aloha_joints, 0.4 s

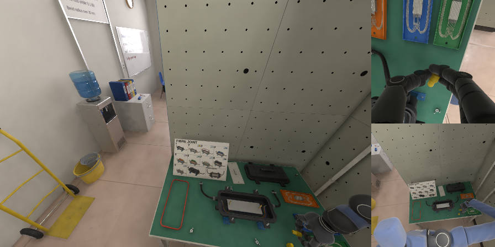R joints 96 88 -133 123 -51 -22 -70, 427 -556 90, 10 1 -100, -99 -13 -10, 2, tips 0 -14 175, 15 -1 173, -15 23 179. Torso joints 892. Base. Camera 140 2 925, 81 12 -57, 14 -99 -1
[1.668, 1.541, -2.326, 2.152, -0.899, -0.378, -1.226, 0.01, 0.000, -0.014, 0.175, 0.015, -0.001, 0.173, -0.015, 0.023, 0.179, 0.892, 0.000, 0.000, 0.000]

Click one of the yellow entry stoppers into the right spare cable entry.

[1.581, 1.459, -2.218, 2.151, -0.814, -0.405, -1.475, 0.00, 0.000, 0.000, 0.168, 0.015, -0.004, 0.171, -0.015, 0.003, 0.172, 0.891, 0.000, 0.000, -0.001]
